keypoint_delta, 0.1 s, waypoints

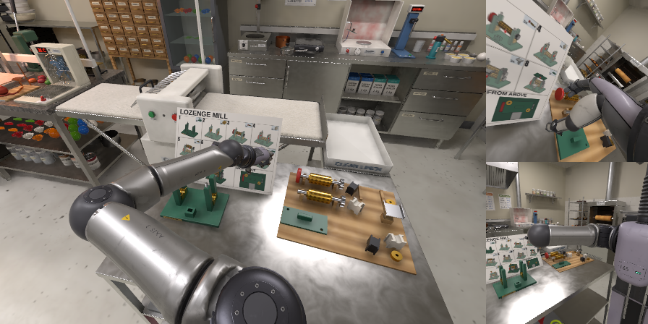R 51 481 552, 9 95 29, 79 -24 56, 64, tips 12 1 105, 20 78 105, 6 77 105, -8 34 55. Base. Head -78 40. Camera 665, 0 64 76, 100 0 0

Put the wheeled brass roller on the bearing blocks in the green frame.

R547505519502503480498503499t500500500i500500500m500500500r500500500 B500500500
